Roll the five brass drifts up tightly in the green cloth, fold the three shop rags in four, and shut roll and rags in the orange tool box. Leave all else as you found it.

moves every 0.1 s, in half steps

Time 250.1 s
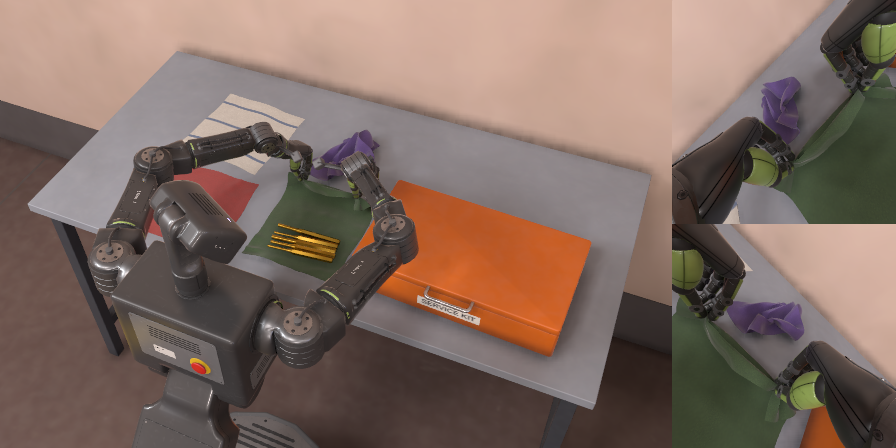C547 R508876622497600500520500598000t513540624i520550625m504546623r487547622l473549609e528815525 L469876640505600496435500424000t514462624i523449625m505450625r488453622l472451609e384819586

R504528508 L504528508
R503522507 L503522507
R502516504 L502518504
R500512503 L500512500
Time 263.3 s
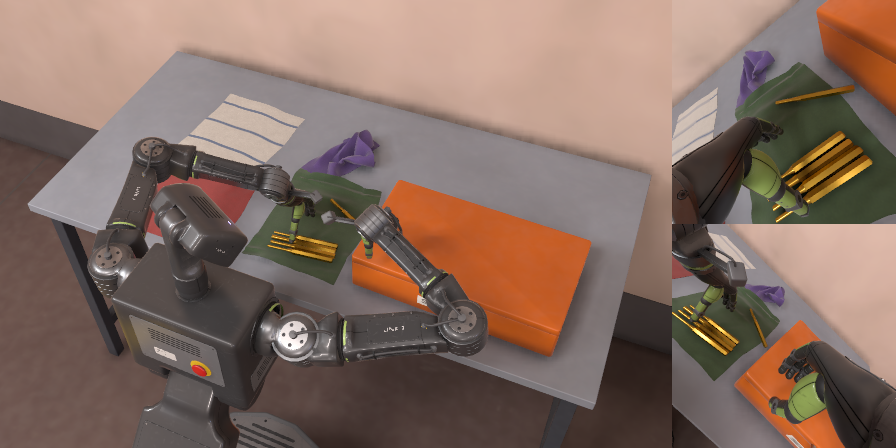C547 R516846548496600501520500598036t515521624i521573625m504572626r488573621l473575609e557804461 L469876592500598482464483408096t515512623i521394624m504394626r488393622l473398603e385811585

L445498464
L448502463
L450504463
L455508466e470494498
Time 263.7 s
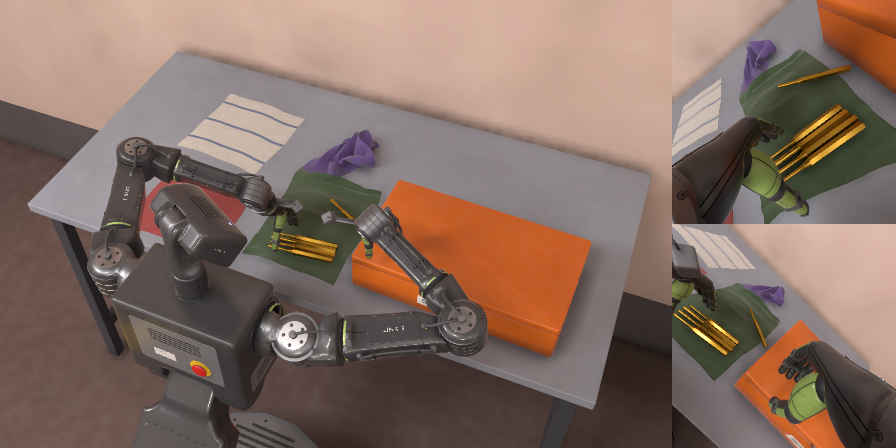C547 R516846548496600501520500598036t515521624i521573625m504572626r488573621l473575609e557804461 L458877584500598482464483408096t515512623i521394624m504394626r488393622l473398603e376811586

L462508471e477498498
L472506478e481500499
L480504483e488502499
L489502492
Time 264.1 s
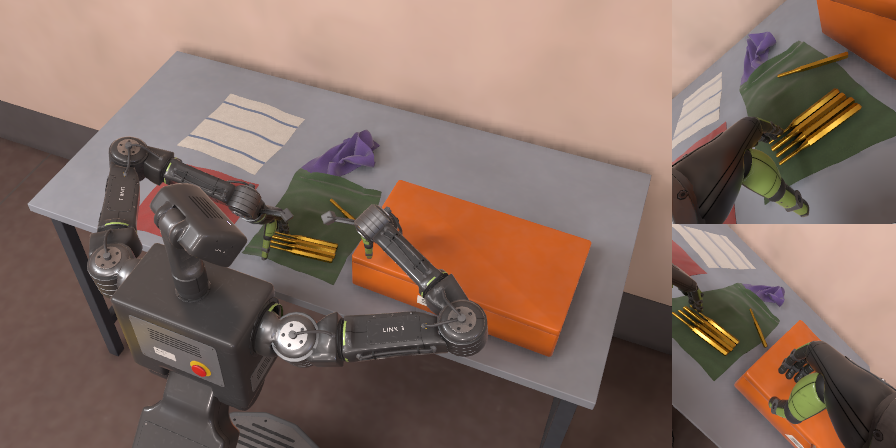C547 R516846548497600501520500598036t515521624i521573625m504572626r488573621l473575609e557804461 L453878580500598481464483408096t515512623i521394624m504394626r488393622l473398603e371810585

L495500497
hold
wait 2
L497500500
L497506500
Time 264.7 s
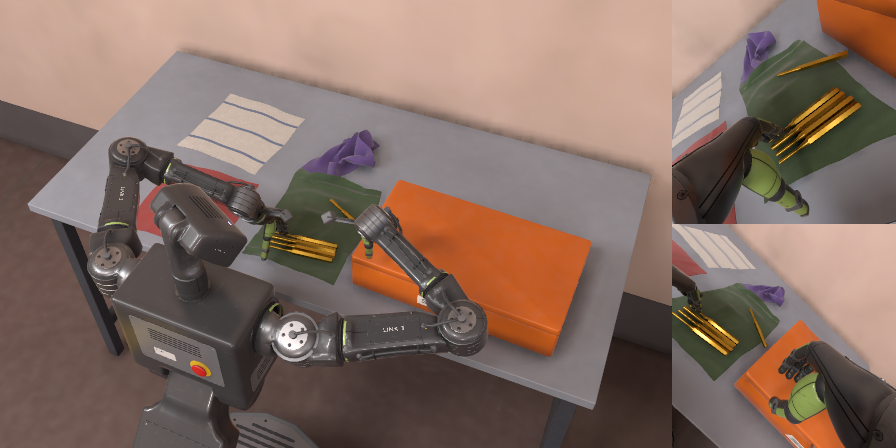C547 R516846548497600501520500598036t515521624i521573625m504572626r488573621l473575609e557804461 L453879580500598481464483408096t515512623i521394624m504394626r488393622l473398603e371811585

L497510500
L497512500
L499514504
L501512508
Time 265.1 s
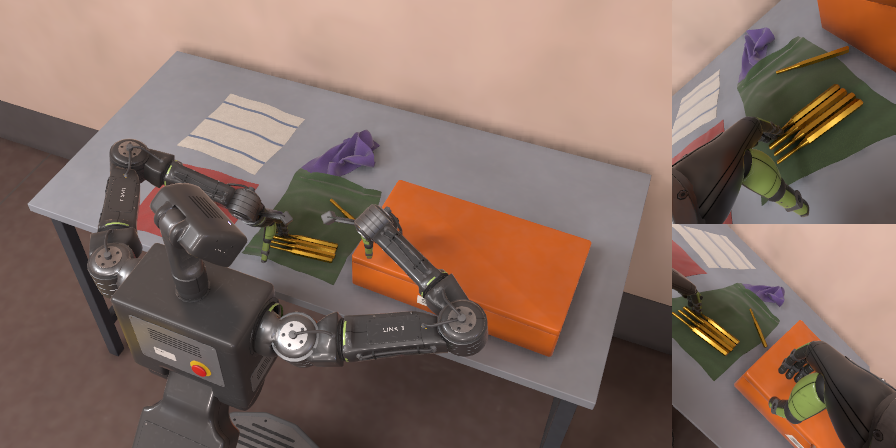C547 R516846548497600501520500598036t515521624i521573625m504572626r488573621l473575609e557804461 L453882580500598481464482408096t515512623i521394624m504394626r488393622l473398603e371813585

L503506510
L502500511
L504498512
L505498513
